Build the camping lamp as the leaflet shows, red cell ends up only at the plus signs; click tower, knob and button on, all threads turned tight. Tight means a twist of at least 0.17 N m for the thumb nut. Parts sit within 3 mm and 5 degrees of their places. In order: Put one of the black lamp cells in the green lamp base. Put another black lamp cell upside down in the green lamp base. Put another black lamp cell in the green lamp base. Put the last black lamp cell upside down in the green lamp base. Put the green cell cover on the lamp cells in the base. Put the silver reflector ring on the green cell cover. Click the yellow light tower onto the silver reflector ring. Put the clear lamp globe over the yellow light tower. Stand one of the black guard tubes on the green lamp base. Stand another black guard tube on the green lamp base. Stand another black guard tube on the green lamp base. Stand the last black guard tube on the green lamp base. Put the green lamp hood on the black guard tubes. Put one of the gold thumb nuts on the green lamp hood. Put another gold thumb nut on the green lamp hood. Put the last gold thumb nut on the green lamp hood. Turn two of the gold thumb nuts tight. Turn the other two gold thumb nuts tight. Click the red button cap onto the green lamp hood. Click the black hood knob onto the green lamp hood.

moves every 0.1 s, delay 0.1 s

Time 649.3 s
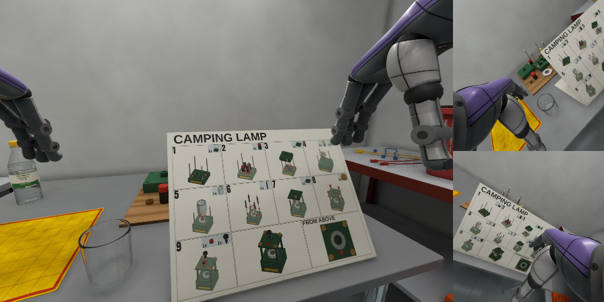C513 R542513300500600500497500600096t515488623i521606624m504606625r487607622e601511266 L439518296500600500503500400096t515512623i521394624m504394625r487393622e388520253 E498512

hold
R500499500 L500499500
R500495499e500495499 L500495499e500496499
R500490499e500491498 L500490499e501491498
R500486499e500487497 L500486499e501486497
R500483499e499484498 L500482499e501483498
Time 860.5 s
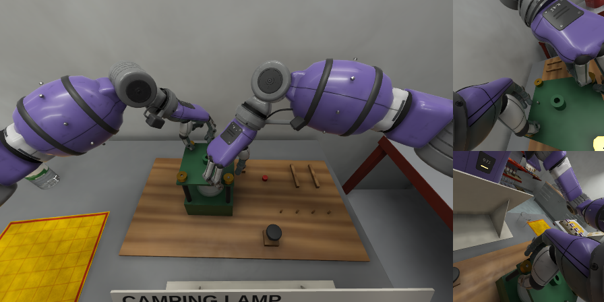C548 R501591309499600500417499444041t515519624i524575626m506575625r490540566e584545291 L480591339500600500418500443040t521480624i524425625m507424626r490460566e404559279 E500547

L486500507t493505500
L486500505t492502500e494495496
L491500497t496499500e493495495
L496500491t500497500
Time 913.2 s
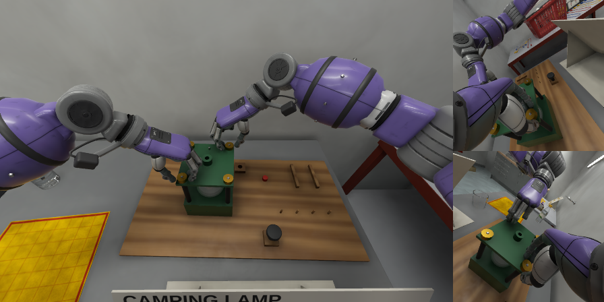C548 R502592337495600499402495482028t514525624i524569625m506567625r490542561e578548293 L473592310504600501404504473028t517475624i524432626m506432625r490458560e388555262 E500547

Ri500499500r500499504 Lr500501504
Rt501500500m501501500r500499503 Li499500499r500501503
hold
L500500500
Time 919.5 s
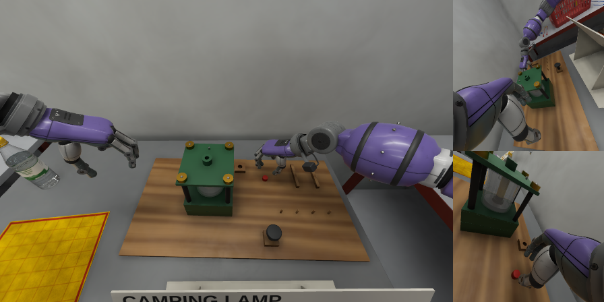C548 R535627340496600502418495558038t515520625i524573626m506573626r490541566e602558272 L440578306500600500409500458061t515491624i524416625m507415625r490460566e375538239 E500547

R500512500
hold
hold
hold
hold
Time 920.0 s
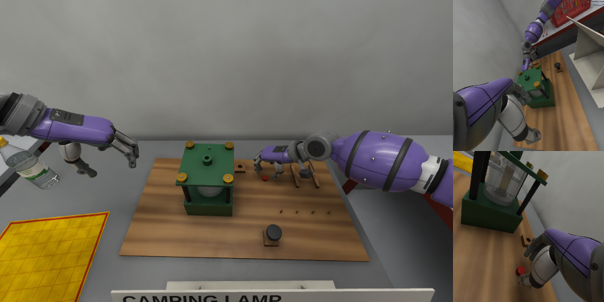C548 R535630340496600503418495558038t515520625i524573626m506573626r490541566e602560272 L440578306500600500409500459061t515491624i524416625m507415625r490460566e375538239 E500547

R501505500t500506500i500494500m500494500
R501511500e497502502
R500515499t500506500i500494500m500494500
R500514500t500506500i500494500m500494500
R501510499500501499500t500506500i500494500m500494500
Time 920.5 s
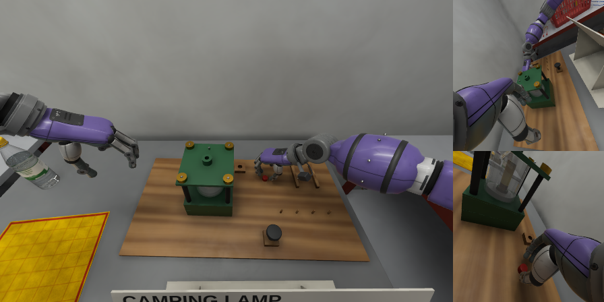C548 R535636340496600502418495558023t515527625i524565626m506565626r490541566e600562272 L440578306500600500409500459061t515491624i524416625m507415625r490460566e375538239 E500547

Rt500505500i500494500m500494500
R500500500500500500500t500506500i500494500m500494500
Rt500501500i500494500m500496500
Rt500503499i499498499m500498499
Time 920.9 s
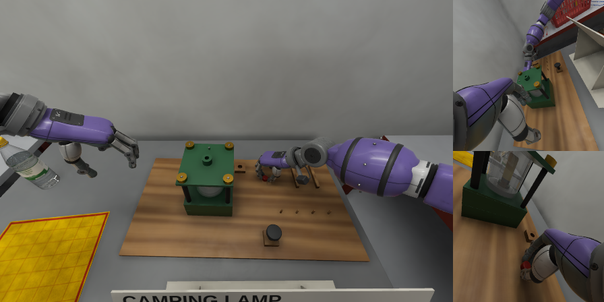C548 R535637340496600503419496558014t515531625i524560626m506560626r490541566e600562273 L440578306500600500409500459061t515491624i524416625m507415625r490460566e375538239 E500547

Rt501510497i499497498m500496497r500500499
Rt502518494i499495497m499493496r500500497
Rt502520493i499492497m499491496
R500498500r500500497
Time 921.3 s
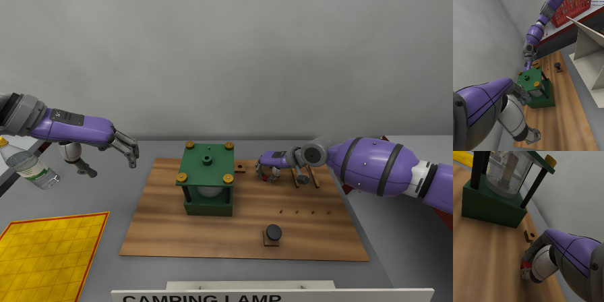C548 R535637340496600502419496558012t515533624i524559625m506560625r490541564e600562273 L440578306500600500409500459061t515491624i524416625m507415625r490460566e375538239 E500547

R500495500t501517494i498491497r500500497
R500484500
R500471500r500500497
R500457501
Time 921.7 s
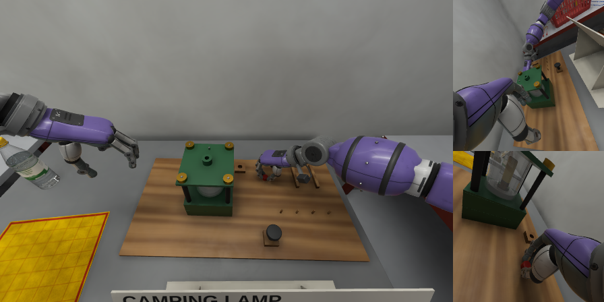C548 R535632340496600503419496558011t515533624i524559625m506560625r490541560e602559272 L440578306500600500409500459061t515491624i524416625m507415625r490460566e375538239 E500547

R499450500r500501497
R495445500500499500500e508476501
R489445499500498500500e504475505
R479447498499496500500r500501499e497479510
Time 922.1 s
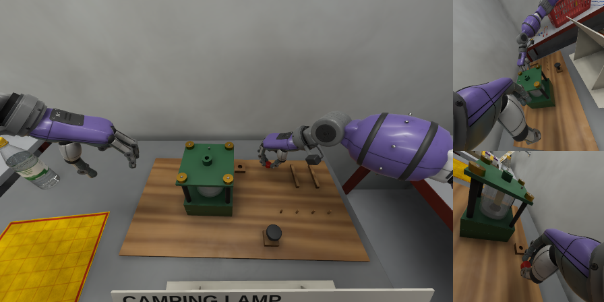C548 R534611340496600503418495557011t515533624i524559625m506560625r490542557e605550272 L440578306500600500409500459061t515491624i524416625m507415625r490460566e375538239 E500547

R469453496499495500500e489483516
R458458496500493500500e482485521
R451464495500492500500e475488525
R447467495500492500500e470488527
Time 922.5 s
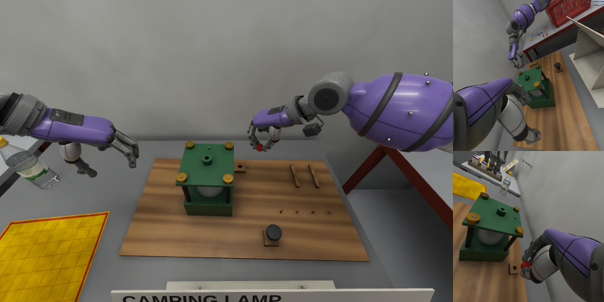C548 R520592338496600503414496551011t515533624i524559625m506560625r490542556e599543281 L440578306500600500409500459061t515491624i524416625m507415625r490460566e375538239 E500547

R445469494500491500500e466487527
R445473494500491500500e464488525
R450480495500492501500e465490521
R462496496500494501500e472498515
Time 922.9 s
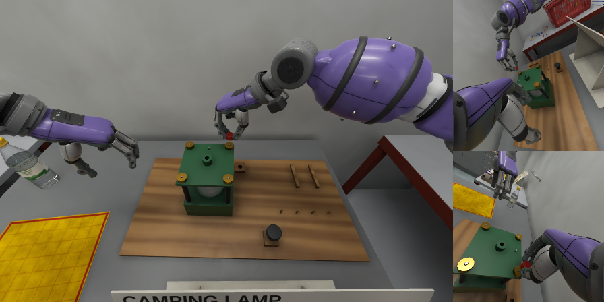C548 R495579336496600502408496538011t515533624i524559625m506560625r490542556e584538291 L440578306500600500409500459061t515491624i524416625m507415625r490460566e375538239 E500547

R476513498500496500500
R489524499
R497524499t500517495r500501499
R500517499
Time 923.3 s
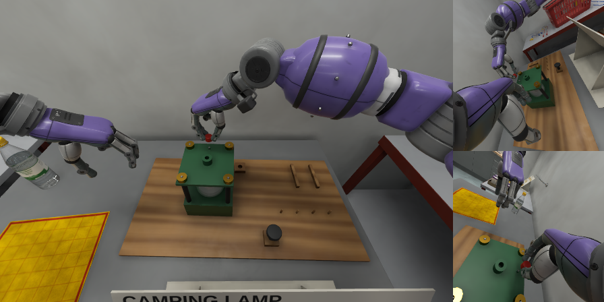C548 R488586335496600501406496535011t515533624i524559625m506560625r490543556e579542293 L440578306500600500409500459061t515491624i524416625m507415625r490460566e375538239 E500547

hold
hold
hold
hold
hold
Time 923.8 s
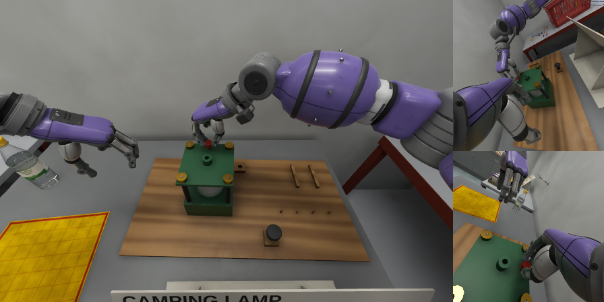C548 R488588335496600502406496535011t515533625i524559625m506560625r490543555e579543293 L440578306500600500409500459061t515491624i524416625m507415625r490460566e375538239 E500547

hold
R500502500
R500504500500500499500
R500505500
R500504500
R500505500
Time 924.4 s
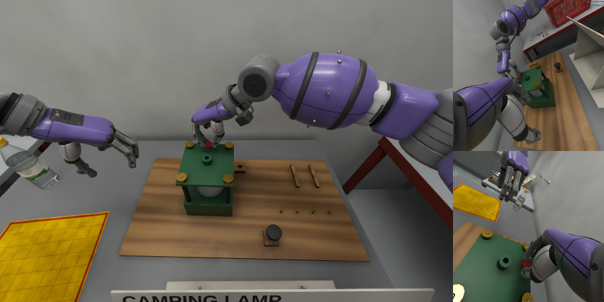C548 R488589335497600502406496535011t515533625i524559625m506560625r490543555e579544293 L440578306500600500409500458061t515491624i524416625m507415625r490460566e375538239 E500547

R500505500
hold
hold
hold
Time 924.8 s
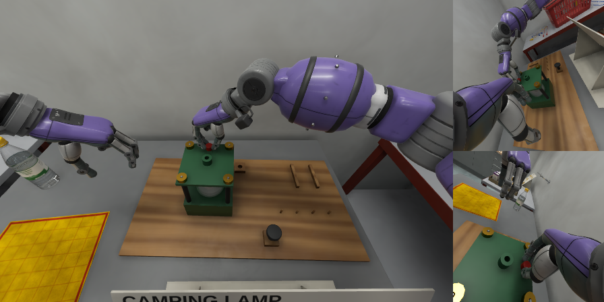C548 R488591335497600502406496535011t515533625i524559625m506560625r490543555e579544293 L440578306500600500409500459061t515491624i524416625m507415625r490460566e375538239 E500547

R500502500t501521492i497489496m500489495
R500504501t502522492
R500505501t502523491
R500507500i498488496
R500508500
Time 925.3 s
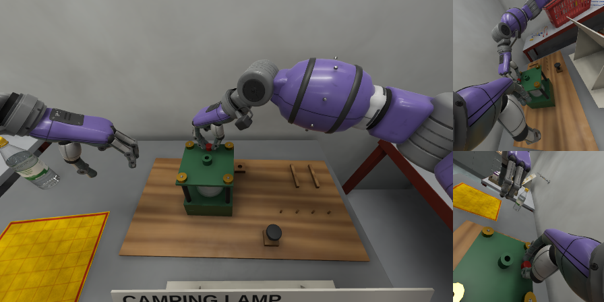C548 R488591335496600502406496535011t514533624i523559625m506559625r490543555e578545293 L440578306500600500409500459061t515491624i524416625m507415625r490460566e375538239 E500547

R501510500
hold
hold
R500504501t502522492i498489496
R500500500
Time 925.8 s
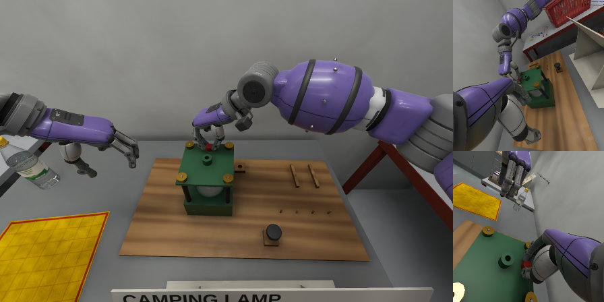C548 R488591335497600502406496535011t515533624i524559625m506559625r490543555e578545293 L440578306500600500409500459061t515491624i524416625m507415625r490460566e375538239 E500547

R500498500t502521493m499490496
R500497500
R500497501
hold
